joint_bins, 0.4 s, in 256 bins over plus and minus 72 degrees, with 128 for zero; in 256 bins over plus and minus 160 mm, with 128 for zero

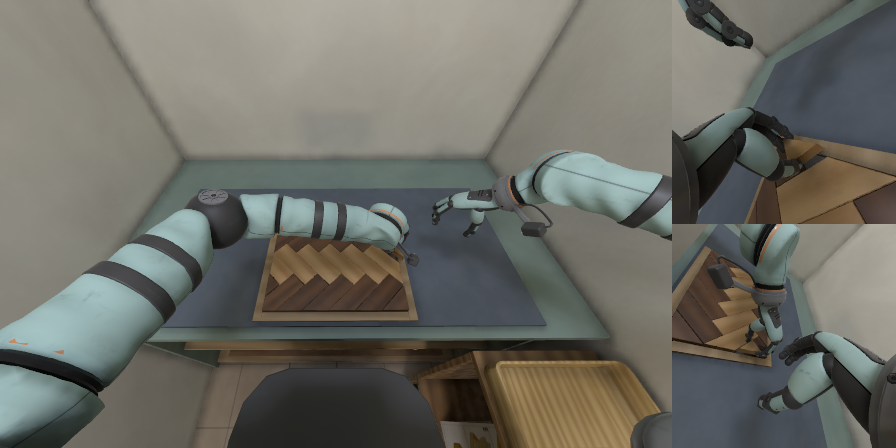R joints 54 88 -52 116 116 -54 -4, 445 -265 171, 0 0 -100, 57 82 0, 55, tips 13 5 105, 20 73 105, 5 73 105. L joints 84 11 -85 81 61 -66 84, 467 -163 59, 1 -2 -100, -81 59 -2, 22, tips 13 -21 104, 21 -59 106, 4 -52 104. Torso joints 267. Base. Head 0 45. Camera 126 -2 569, 63 0 -77, 0 -100 0

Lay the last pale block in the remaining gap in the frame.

128 128 128 128 128 128 128 174 128 128 128 128 128 128 128 128 128 128 128 128 128 128 128 128 24 127 129 128 128 128 127 129 127 129 128 128 128 128 128 128
